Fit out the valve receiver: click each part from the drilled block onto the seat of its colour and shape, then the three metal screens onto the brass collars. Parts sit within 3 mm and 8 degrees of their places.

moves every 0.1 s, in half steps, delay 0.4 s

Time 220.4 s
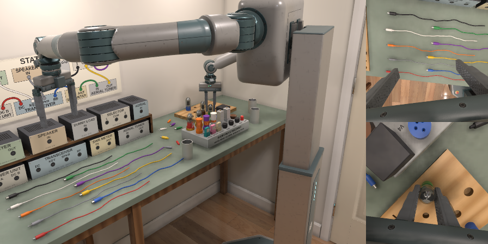C521 R536673729500600500401500512032e615572728 L386611541500600500550500586128e447535481

R488450418500610500500
R487468414499616499500
R488482412499618499500
R487492411500620500500
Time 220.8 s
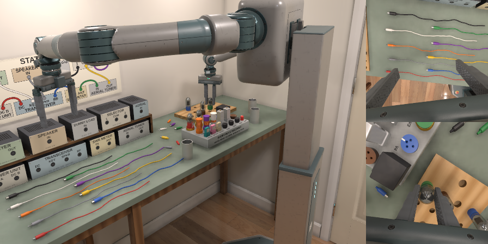C521 R535660722500600500411500546032e617568729 L386611541500600500550500586128e447535481

R488496410500620500500
R488498404500616500500
R487500400499612501500
R488502407499596501500
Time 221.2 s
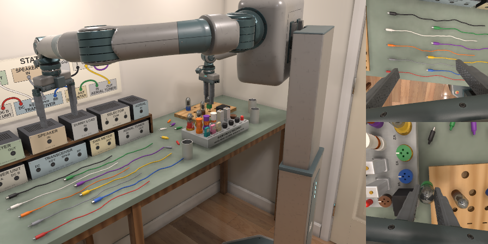C521 R533657709500600500455500589032e614572728 L386611541500600500550500586128e447534481

R488506421499574501500
R493506445500548500500
hold
hold
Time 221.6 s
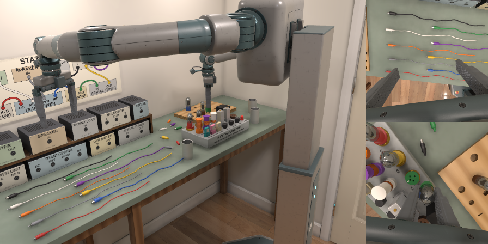C521 R531657696500600500507500600032e611577726 L386611541500600500550500586128e447534481

hold
hold
hold
R501508499e493498501
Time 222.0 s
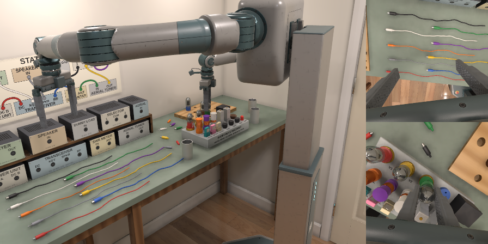C521 R529658687500600500533500594032e607584723 L386612541500600500550500586128e447534481

R501518499500498500500
R501524499
R501524499
R503522500
R503522500
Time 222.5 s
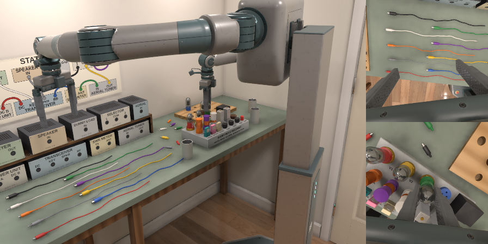C521 R529658687500600500534500594032e606584723 L386611541500600500550500586128e447534481

R501526499
R501528499
R501528499
R504530499
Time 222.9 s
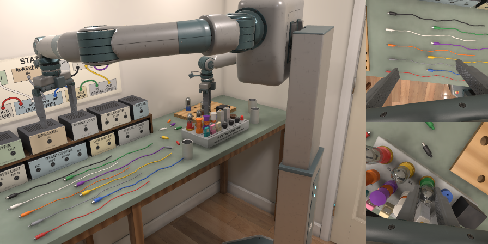C521 R529662687500600500533500594032e606585722 L386612541500600500550500586128e447535481

R504532499
hold
hold
hold
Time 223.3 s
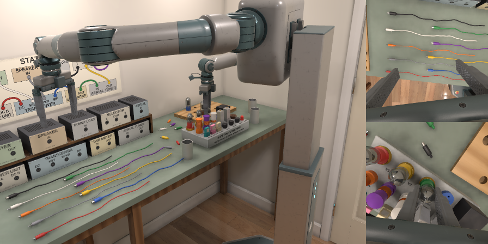C521 R529664687500600500533500594032e606586722 L386611541500600500550500586128e447534481

hold
hold
R504514499
R504500499
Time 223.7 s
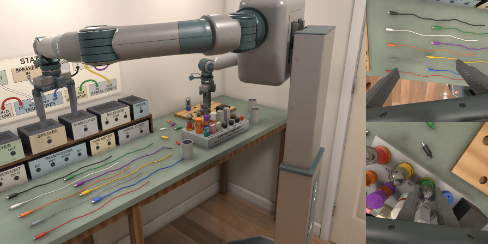C521 R529664687500600500533500594032e606586722 L386612540500600500550500586128e446535481

R504496499
hold
hold
hold
hold
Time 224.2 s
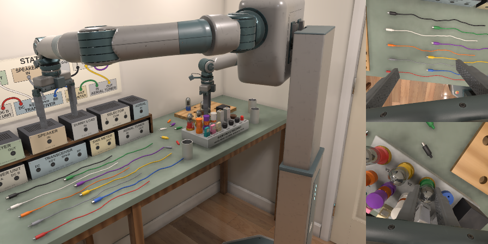C521 R529664687500600500533500594032e606586722 L386612541500600500550500586128e446535481

hold
R503498500
hold
hold
